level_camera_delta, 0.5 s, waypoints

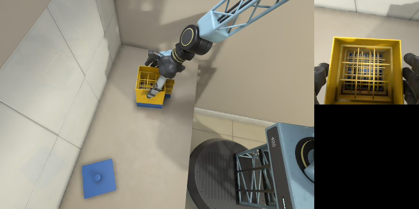R 18 642 443, -49 87 3, 7 1 100, 138, tips 0 -82 176, 30 79 178, 0 79 178, -30 79 178. Camera 811, 6 90 44, 100 -6 0

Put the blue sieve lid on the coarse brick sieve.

R500500500500500500515t500489501i500545479m500511500r500545479
